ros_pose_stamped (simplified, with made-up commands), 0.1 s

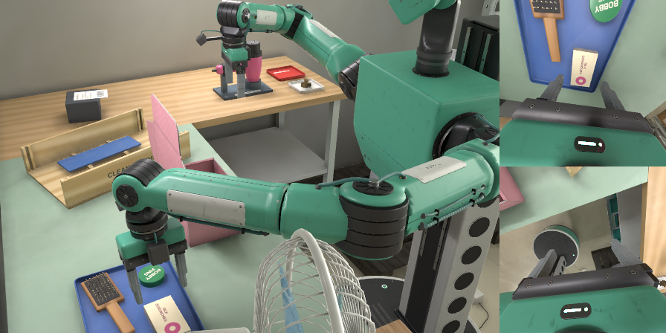R 402 -416 207, 0 0 -100, 0 -100 0, 110. L 734 219 92, -4 14 -99, -98 -18 2, 74. Base. Camera 782 902 733, -26 -82 -50, -95 31 -1
right_pose: {position: {x: 0.4024, y: -0.4158, z: 0.2068}, orientation: {x: -1.000, y: 0.000, z: 0.001, w: 0.001}}
right_gripper: {position: 0.1100}
left_pose: {position: {x: 0.7344, y: 0.2195, z: 0.0915}, orientation: {x: -0.766, y: 0.639, z: 0.060, w: 0.038}}
left_gripper: {position: 0.0740}
base: {forward: 0.0000, left: 0.0000, turn_left: 0.000}

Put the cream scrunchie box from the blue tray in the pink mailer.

right_pose: {position: {x: 0.4018, y: -0.4158, z: 0.2071}, orientation: {x: -1.000, y: 0.000, z: 0.000, w: 0.000}}
left_pose: {position: {x: 0.7381, y: 0.2195, z: 0.0887}, orientation: {x: -0.768, y: 0.636, z: 0.058, w: 0.042}}
base: {forward: -0.0001, left: 0.0001, turn_left: 0.000}
